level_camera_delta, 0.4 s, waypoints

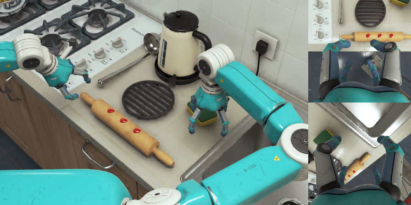R 142 880 778, 0 100 2, -78 1 -63, 105, tips 0 -60 124, 59 0 124, 0 59 124, -59 0 124. L -237 848 891, 36 86 37, 93 -36 -6, 64, tips 0 41 124, 36 0 124, 0 -36 124, -36 0 124. Camera 1964, -1 72 69, 100 1 0

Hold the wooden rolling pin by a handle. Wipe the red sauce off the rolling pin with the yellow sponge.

R503534566502467499502t500499500i502500500m500502500r498500500 L496564558512500489491t500494500i498500500m500501500r502500500
